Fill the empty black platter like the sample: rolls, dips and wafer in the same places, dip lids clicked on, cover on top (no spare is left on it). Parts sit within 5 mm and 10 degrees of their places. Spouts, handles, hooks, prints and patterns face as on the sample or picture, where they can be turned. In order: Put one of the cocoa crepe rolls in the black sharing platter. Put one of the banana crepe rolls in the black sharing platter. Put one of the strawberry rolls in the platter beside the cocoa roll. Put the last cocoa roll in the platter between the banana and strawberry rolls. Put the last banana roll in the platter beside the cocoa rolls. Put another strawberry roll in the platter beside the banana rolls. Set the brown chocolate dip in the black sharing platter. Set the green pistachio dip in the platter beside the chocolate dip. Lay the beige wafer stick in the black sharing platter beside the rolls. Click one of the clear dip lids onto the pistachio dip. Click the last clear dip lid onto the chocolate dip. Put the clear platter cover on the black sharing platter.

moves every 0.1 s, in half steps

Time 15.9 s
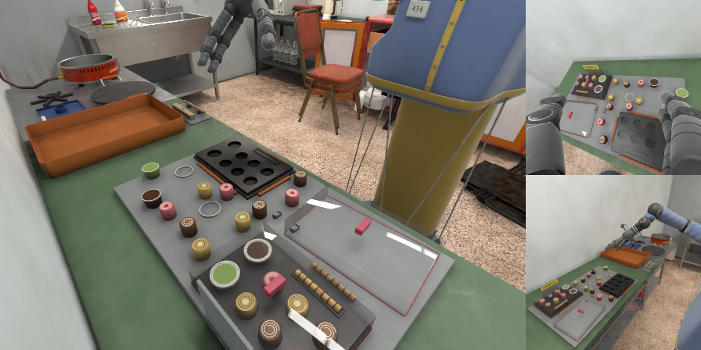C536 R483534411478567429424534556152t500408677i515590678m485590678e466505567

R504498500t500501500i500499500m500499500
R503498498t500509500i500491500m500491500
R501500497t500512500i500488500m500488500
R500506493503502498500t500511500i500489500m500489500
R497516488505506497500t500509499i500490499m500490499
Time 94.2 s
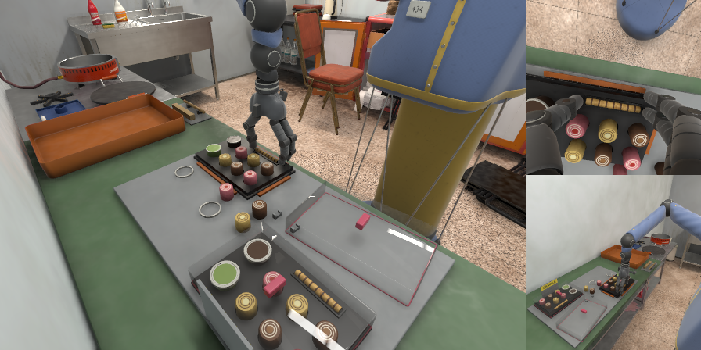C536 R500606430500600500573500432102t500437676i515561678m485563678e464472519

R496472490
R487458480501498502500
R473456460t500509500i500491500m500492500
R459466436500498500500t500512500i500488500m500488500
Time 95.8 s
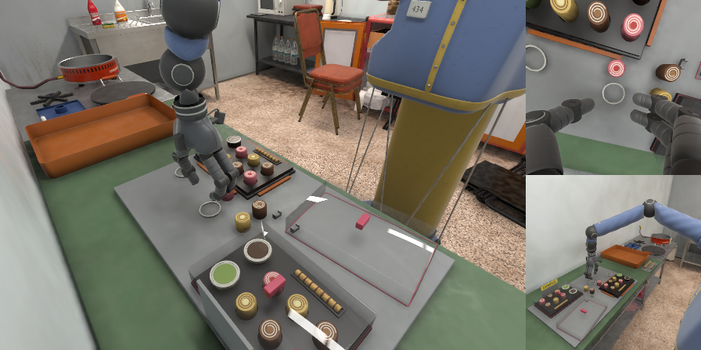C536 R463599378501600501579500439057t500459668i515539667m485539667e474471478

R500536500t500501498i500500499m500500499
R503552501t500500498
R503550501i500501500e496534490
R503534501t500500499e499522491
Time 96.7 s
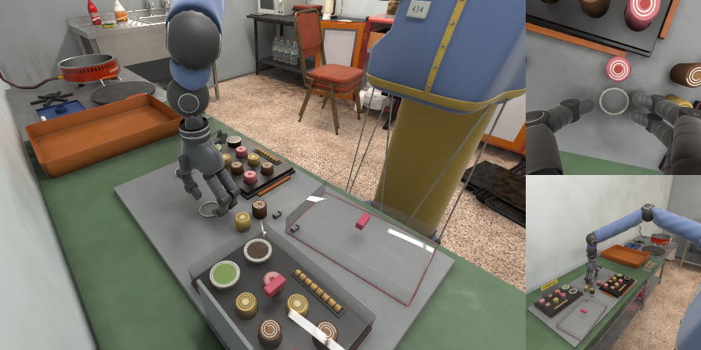C536 R463611378500600500579500438056t500460665i515539667m485539666e473478476

R502500499498500501500
R503502498
R503506498498500501500
R502508499
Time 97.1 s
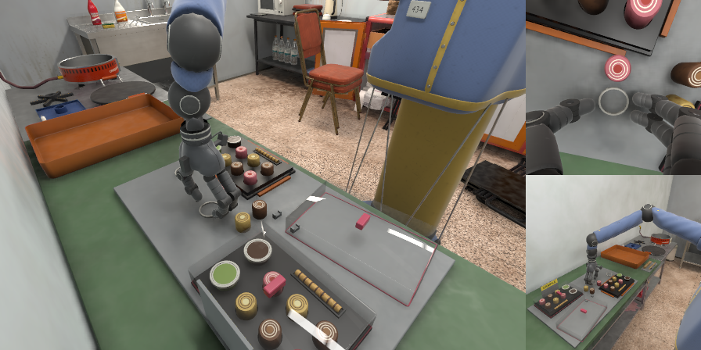C536 R463612378500600499579500439056t500460665i515539667m485539666e472479477

R502508499
R502506499t500502498i500496494m500496494
R503506501t500505493i500495493m500495493
R503508501
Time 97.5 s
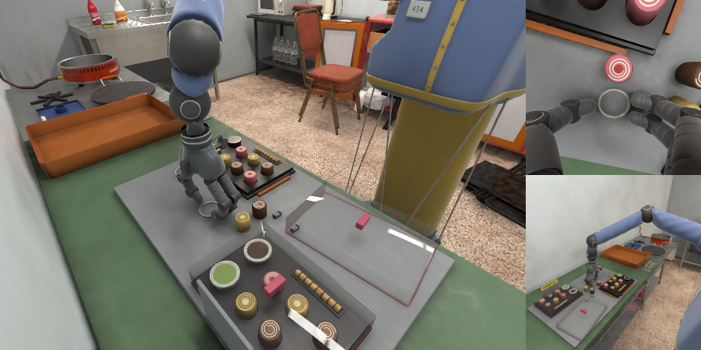C536 R462614378500600499579500439048t500463661i515535661m485534661e472480476

R503508501i500496498m500496498
R503504501t500501499i500495500m500495500
R502500499t500501500i500495500
Rt500501501i500495500m500501500
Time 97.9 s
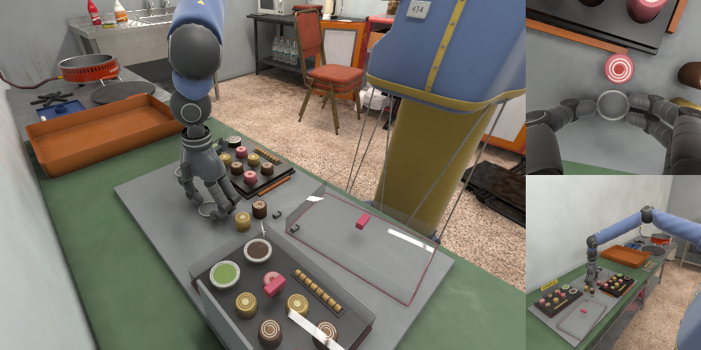C536 R462615378500600499579500439044t500464659i515531660m485531660e472482476

R503500501t500500502i500500499m500500499
R503500501t500503501i500498499m500498499
hold
Rt500503499
R503498501
R503492501
R503482501
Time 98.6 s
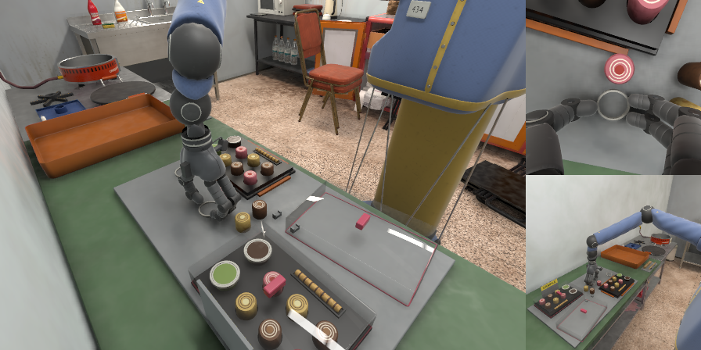C536 R462615378500600499579500439044t500465660i515531660m485531660e472481476

R504460502
R502440511500498500500e501466513
R500438531501494502500e497458530
R497448553501488502500e491462550
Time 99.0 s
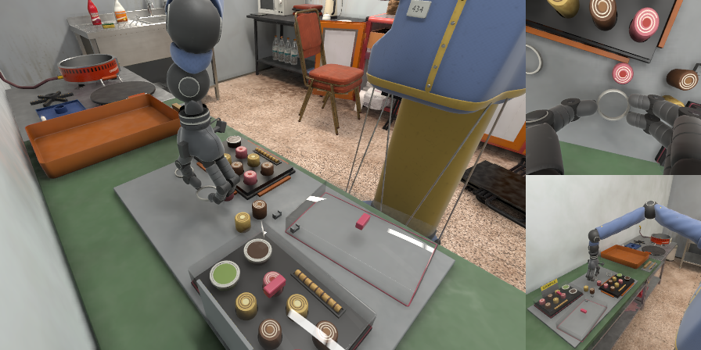C536 R462604382499600499581501441044t500465660i515531660m485531660e472474481

R496468578500482500500e483474572
R492484599502478499500e480480585
R494496609502476499500e481484591
R495498611502474499500e483486595
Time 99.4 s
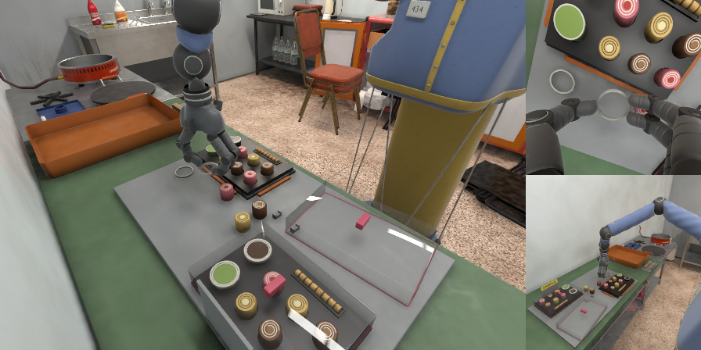C536 R461601404499600499589500455044t500464660i515531660m485531660e468468499

R494496609502474499500e486490596
R493496610502476499500e484508604
R497500605502478499500e484528604
R495502595502478499500
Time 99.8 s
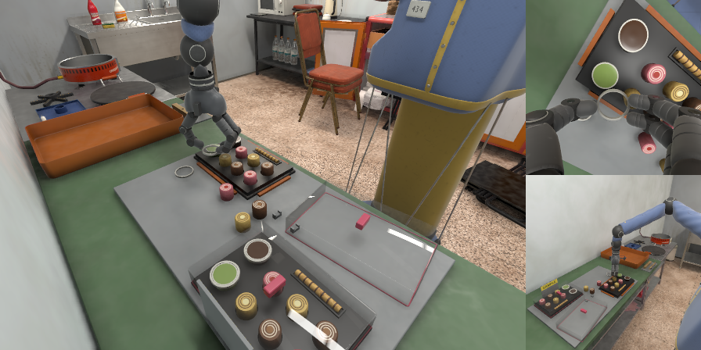C536 R459601427499600499596500472044t500464660i515531660m485531660e465468523

R496506570503484498500
R498510546502490499500
R502510522503494501500
R502506508
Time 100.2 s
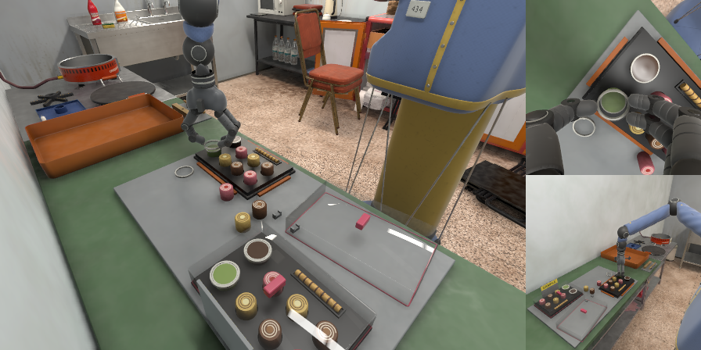C536 R459604436500600500598500479044t500464660i515531660m485531660e465470533

hold
R503498501
hold
hold
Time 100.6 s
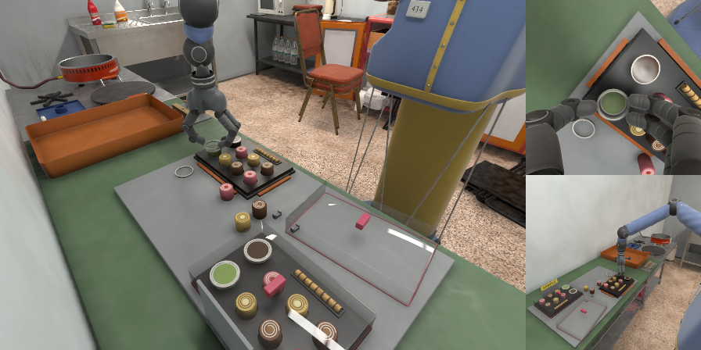C536 R459604436500600500598500479044t500464660i515531660m485531660e465470532

R503498498t500503498m500498500
R503502498
R503504501
R503506501t500503499
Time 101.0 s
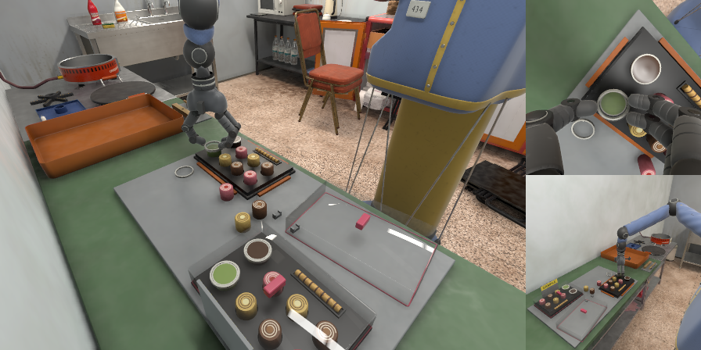C536 R459605436500600500598500479044t500465659i515531660m485531660e464471532

R503506501
R503506501
R502506499
R502508499
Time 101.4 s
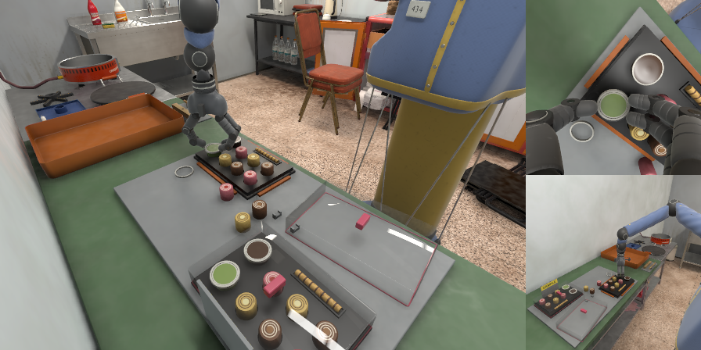C536 R459607436500600500598500479044t500465659i515531660m485531660e464472532

R503510501
R503512501
R503514501
R503518501500500500500
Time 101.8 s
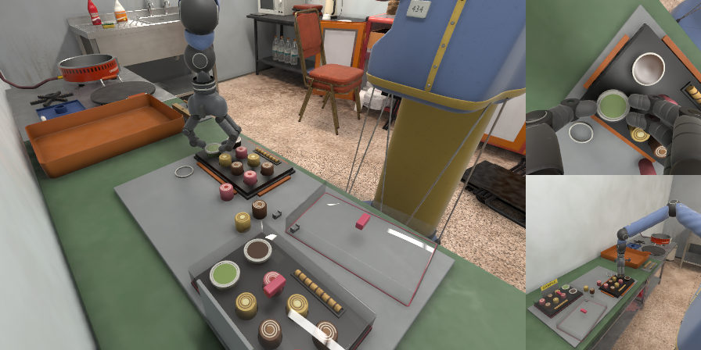C536 R459608436500600500598500479044t500464658i515531659m485531659e464473532

R503518501
Rt500504501i500496500m500496500
hold
Rt500505501i500495500m500495500
hold
R501514502t500506500i500494499m500494499
hold
R501510502
R501506502t500505500i500496500m500496500
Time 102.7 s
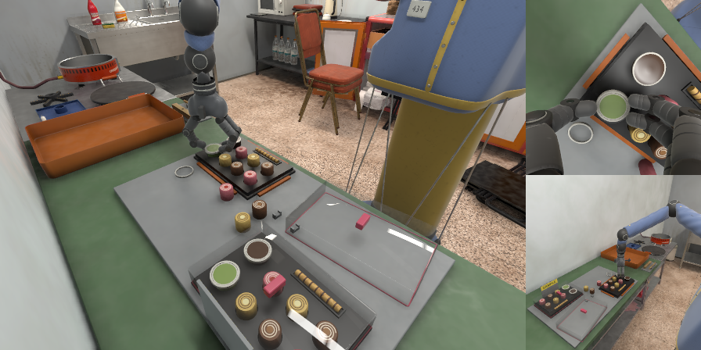C536 R459608436500600500598500479044t500464658i515531659m485531659e464473532

R503502501t500502500i500498500m500498500
R503500501t500499501i500501500m500501500
R503500501t500498503i500502500m500502500
R503498501t500497505i500503501m500503502
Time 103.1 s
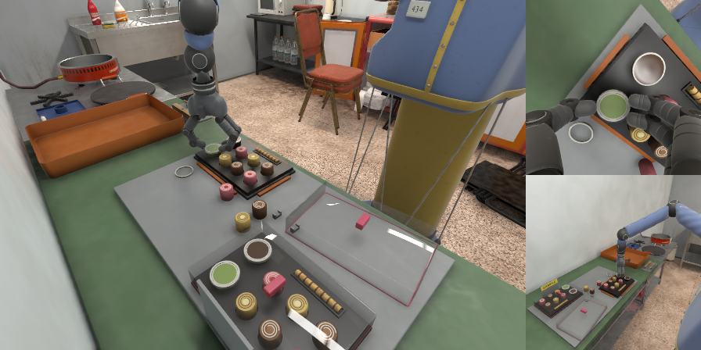C536 R459608436500600500598500479046t500463659i515532659m485532658e464473532

R503492501
R503488501t500497503i500502501e501492502
R499482498500502500500t500500501m500501501
R496478493500504500500t500502498i500503504m500502503
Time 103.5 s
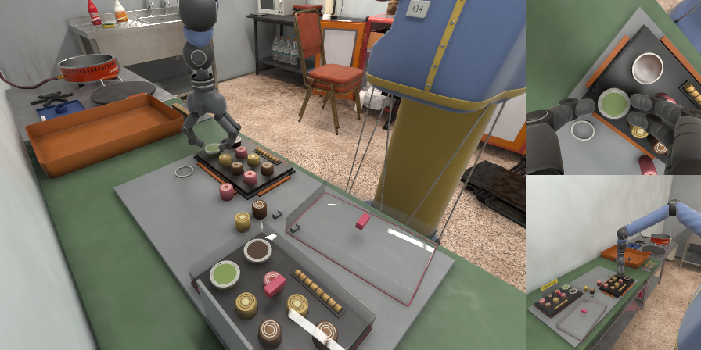C536 R458605436500600500598500478051t500461663i515534660m485534661e464471532

R482472483500512500500m500503503
R467464469500522500500t500500501i500504505m500504505
R451470455500532500500t500497504i500503504
R443486448501538502500e499508449
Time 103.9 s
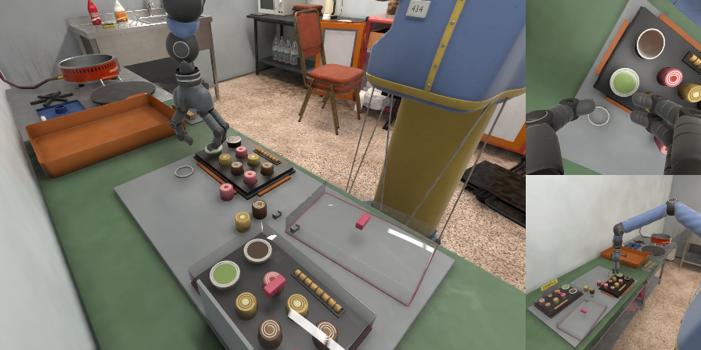C536 R450600428501600500592499461056t500460664i515539666m485539666e464470528

R441506447501538502500i500501501e498518440
R448518450501534502500
R461534463499526503500
R476546477498516501500
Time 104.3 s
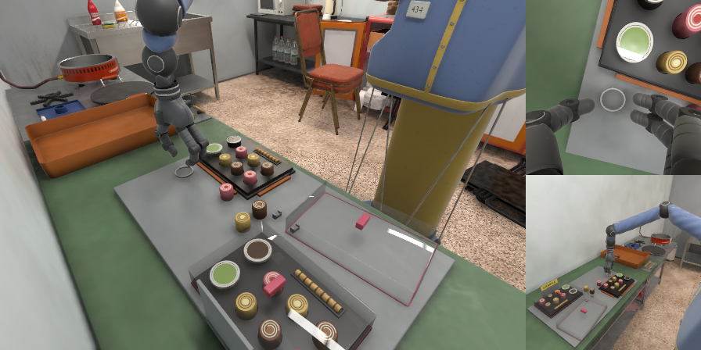C536 R439606419501600501581500441057t500459666i515539667m485539666e464475516

R489538490498508501500
R498520497
R504506500
hold
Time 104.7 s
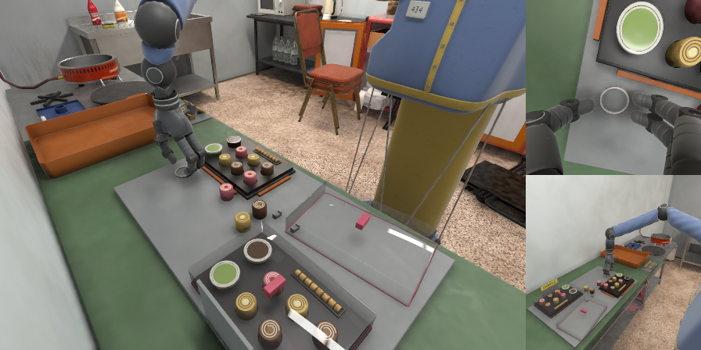C536 R438610418500600500579500439057t500459666i515539667m485539666e463479514

R503498501
hold
hold
R503500498499502503500
R503502498
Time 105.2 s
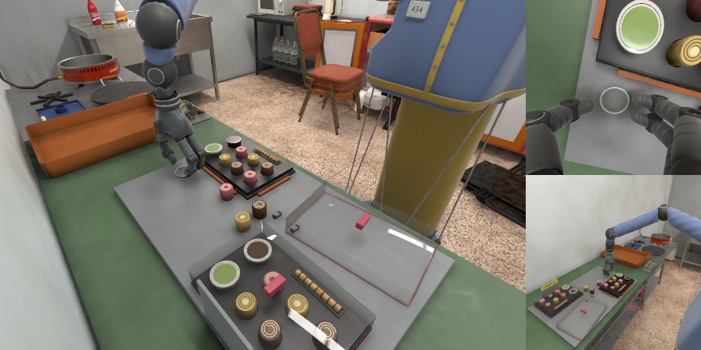C536 R438611418499600500579500439057t500459666i515539667m485539666e463479514

R503506498
R502510499
R502510499
R503506501t500503497i500496494m500496494
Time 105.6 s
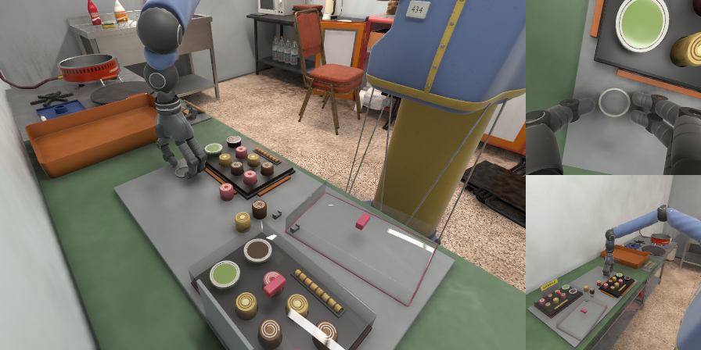C536 R438613418499600500579500439057t500460665i515539667m485539666e463481514

R503504501t500506493i500495493m500495494
R503506501i500495495m500495495
R502506499i500496498m500496498e499508491
R502506499i500496500m500496500e500504493
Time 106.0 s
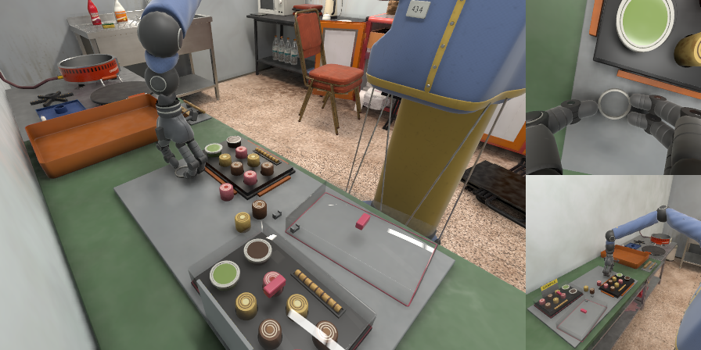C536 R438615418499600500579500439045t500465658i515533660m485532660e463482514

Ri500495500m500495500
R504500500t500500501i500499500m500500499
Rt500500502i500499499m500499499
Rt500502502i500499499
Rm500498500
hold
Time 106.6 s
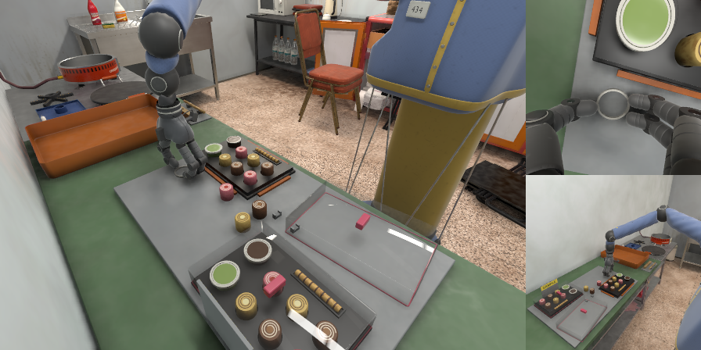C536 R438615418499600500579501439044t500465660i515531660m485531660e463481513

hold
R503492501
R507480503
R516456511500498500500t500503498i500498500
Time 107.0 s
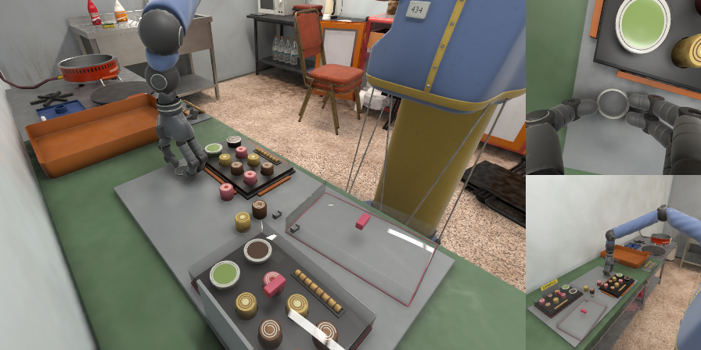C536 R439613419499600500579501439043t500465661i515531660m485530660e463481514

R531436523500494500500t500503497m500498499
R552436543500490500500t500504497i500497499m500497499e503464555
R573450561500488500500e504466568
R586472571501486497500i500496499m500496499e503480573
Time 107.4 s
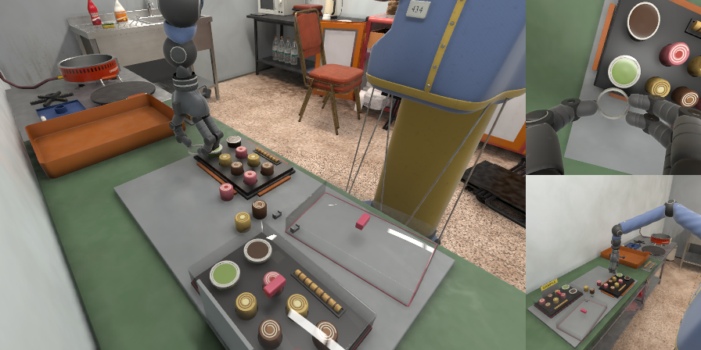C536 R451601429498600499584501445043t500465659i515531660m485530660e464472526

R591488576501484497500t500505498e503492573
R589496577502482499500e503498571
R585500570503484498500e503502559
R567506552502488496500e502508541
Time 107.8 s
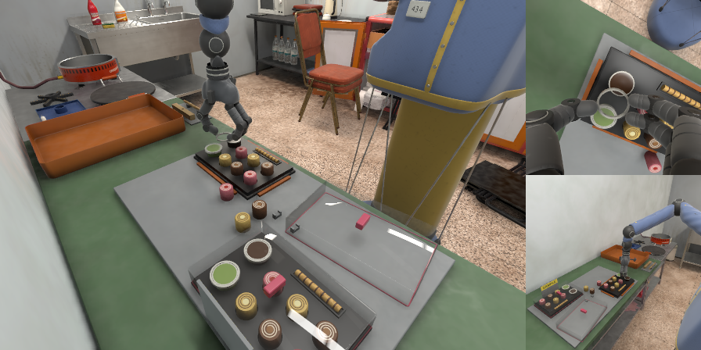C536 R469601444499600499589501455043t500465659i515531660m485530660e465470541

R545512536501492497500e501512528
R526514519
R512508509502498499500
R506502501
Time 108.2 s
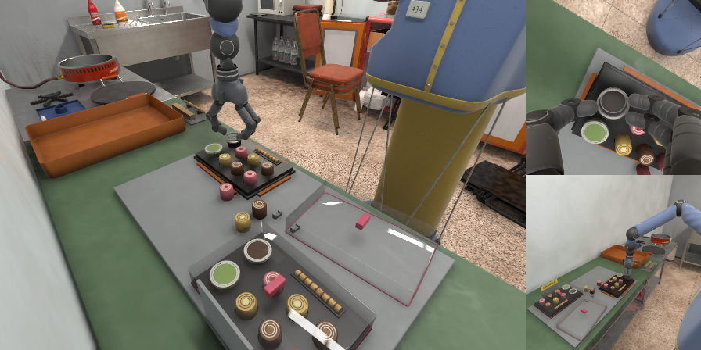C536 R473604448499600500591500458043t500465659i515531660m485530660e465472545

hold
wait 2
R502500499t500506497i500495499m500495498
R502502499t500507497m500494498
R502504499
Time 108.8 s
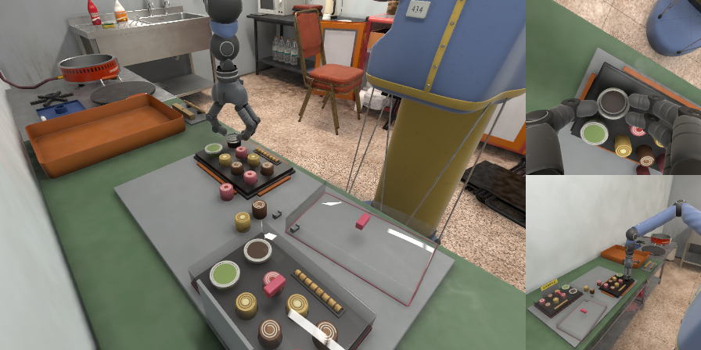C536 R473604448500600500591500458043t500465659i515531661m485530660e465472544

R503504501
R503506501
R503506501
R502508499
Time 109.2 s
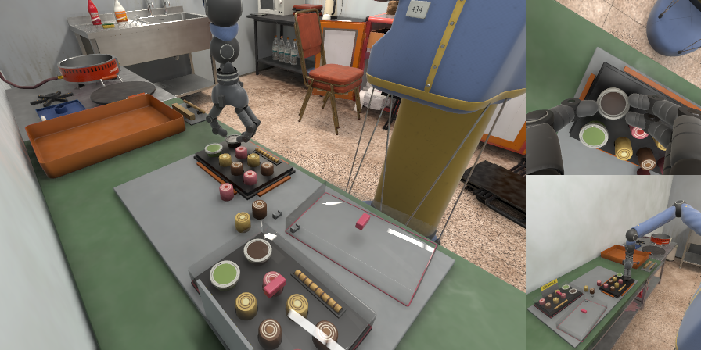C536 R473606448500600500591500458043t500465659i515531661m485530660e465473544

R502508499
R503510501
R503514501
R503516501
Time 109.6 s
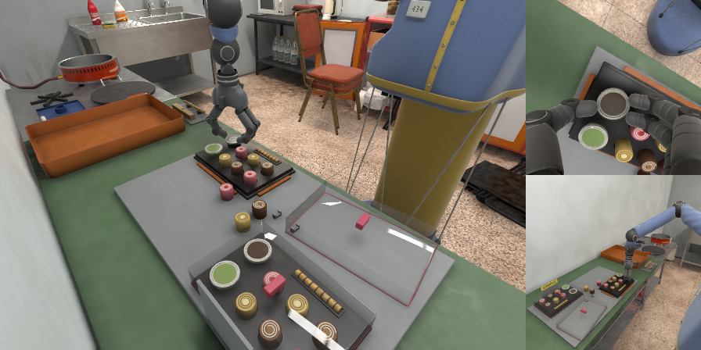C536 R473607448499600500591500458043t500465658i515531661m485530660e464474544

R503520501t500506499i500493497
R503520501
R503520501
hold
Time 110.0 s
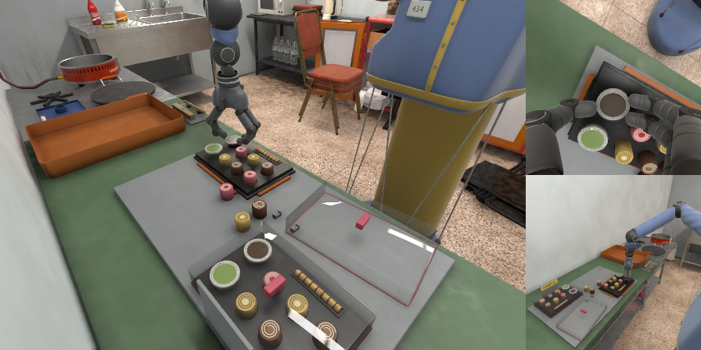C536 R473608448499600500591501458044t500464657i515531659m485530659e464475543

hold
R501512502
R501506502t500505500i500495499m500496499
R503502501t500502500i500498500m500498500
R503498501t500499501i500501500m500501500
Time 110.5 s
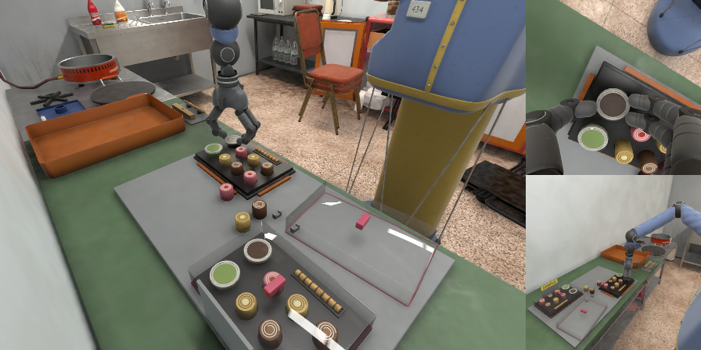C536 R473608447499600500591501458044t500464657i515531660m485530659e464475543

R503492501t500498503i500502500m500502500
R503488501t500497505i500504502m500504501
R504482500i500503502m500503501e502490503
R507476496t500501500i500504504m500505504e503486501
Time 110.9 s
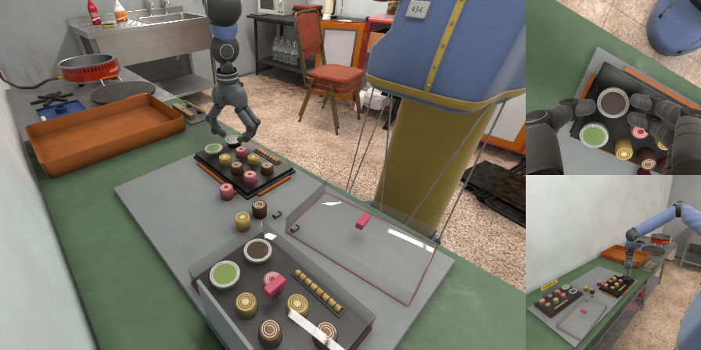C536 R473605448500600500591500458050t500461662i515534661m485533660e465473544

R516464483t500501499m500504504e503484489
R530456468500502500500t500506497i500496498m500495499e503480477
R545464444500506500500t500513498i500488497m500488498e501480448
R560482426500508500500m500489497e497494419
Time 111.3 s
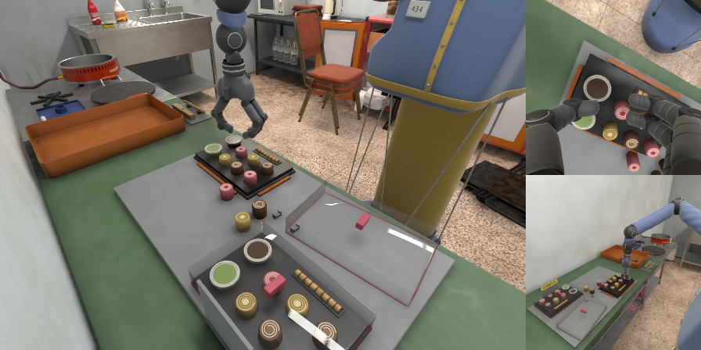C536 R480598439500600500589500455036t500470659i515529661m485529661e465468538

R569494413502508499500t500507499i500494499e497500403
R573496408500508500500t500501499i500499499m500499499e502502396
R574498410500508500500t500501499i500499499m500498499e505502398
R574496410499508498500t500500501i500497500m500498500e510506398
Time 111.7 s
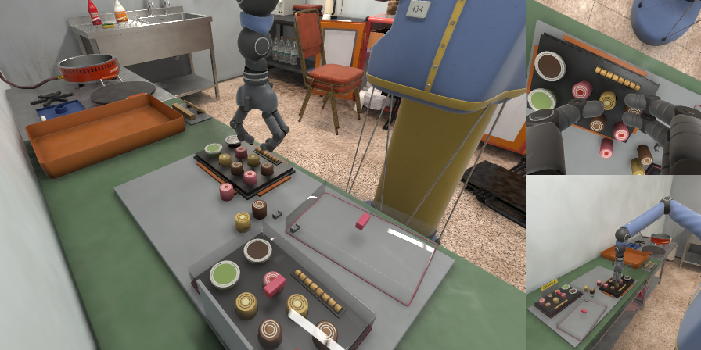C536 R495598419500600501587501450028t500475658i515526660m485525660e466467515

R574498410499508498500t500499500i500498500m500499500e512510401
R575498407498508501500t500502499i500496499m500497499e517510398
R576498409498508501500t500501500i500499500m500499500e522510398
R574496410499508498500t500503499i500498499m500498499e527510399
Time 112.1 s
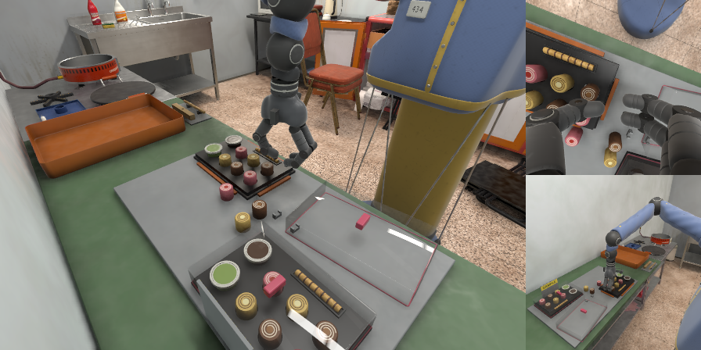C536 R510598399500600500583501445024t500476658i515523659m485523659e470468492

R571498409499508498500t500500501i500500501m500500501e531512401
R573498408498508501500e534514402
R574498410498508501500e537514404
R574498410500508500500e541514407
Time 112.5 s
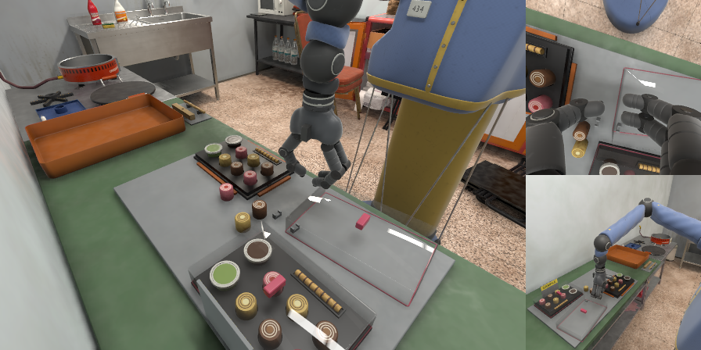C536 R525598379500600501580501440024t500476659i515523660m485523660e478470469

R576498409499508498500e549516404
R575498407498506501500e549514411
R570498412498506501500e551516415
R566500420498508501500e548516426
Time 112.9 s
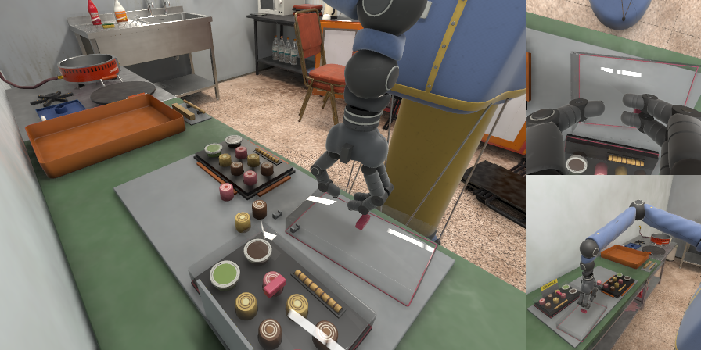C536 R540598360500600501576501435024t500476659i515523660m485523660e489472449

R551502438e540516443
R535504457498504501500e529516459
R519504477e512512481
R509502492e503508493
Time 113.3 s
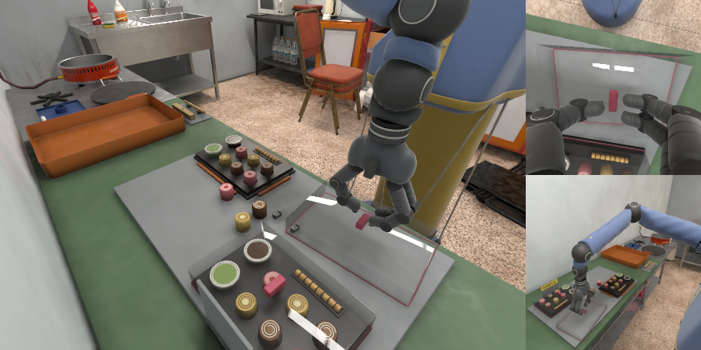C536 R546599352499600500574501433024t500476659i515523660m485523660e496474439

R502500499499500498500e498504501
Re498504501
hold
hold
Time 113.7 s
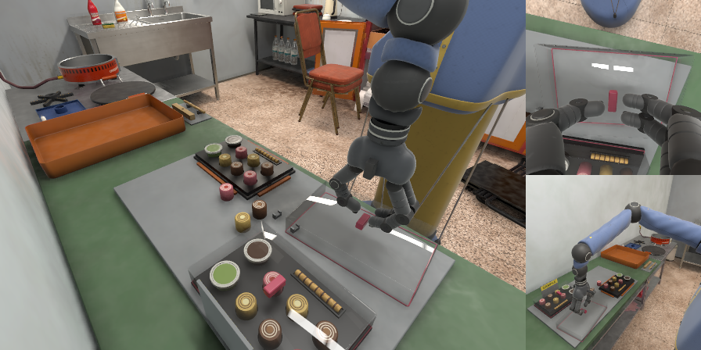C536 R546599352500600500574500433024t500476659i515523660m485523660e496475439

R503502501
R503506501499500503500
R503514501
R504518500t500504500i500496500m500496500
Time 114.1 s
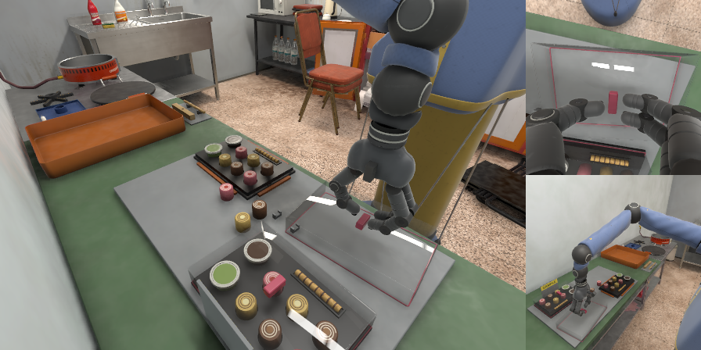C536 R546601352499600500574501433024t500476659i515523660m485523660e496475439

R504520500t500505500i500495500m500495500
R503516501i500495500m500495500
R503510501t500504500i500495500m500495500
Rt500498500i500495500m500495500
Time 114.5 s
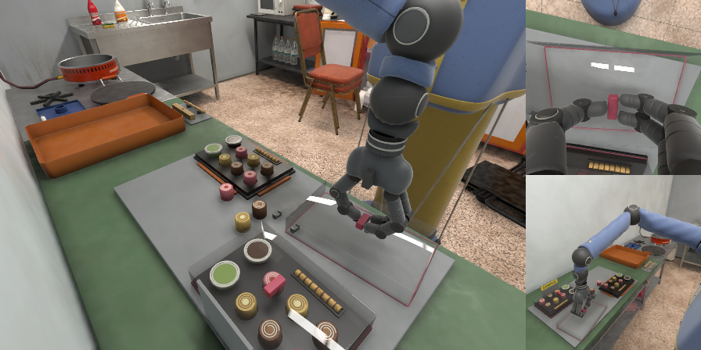C536 R546605352499600500574501433013t500481659i515517660m485517660e496478438

Ri500495500m500495500
Rt500500499i500499499m500499499
Rt500506497i500498498m500498498
Rt500510496i500496497m500496497
